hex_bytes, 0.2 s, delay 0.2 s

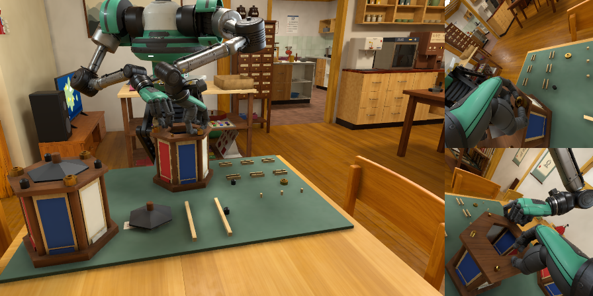R -192 256 952, 18 97 -18, 66 -26 -70, 16, tips 15 31 124, 24 62 125, 6 62 125, -10 40 66, -21 39 60. L -81 271 895, 0 100 1, -54 1 -84, 12, tips 20 -29 106, 18 -66 108, 6 -45 63, -10 -43 56, -22 -42 51. Base. Camera 468, 0 34 94, 100 0 0

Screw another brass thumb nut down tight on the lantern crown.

800800800800800800C487F680E80280080080080080080080080080080080080080880B8007FA7F62DDCD17FF8298027FF7ED800800800800800800800800800800800800800
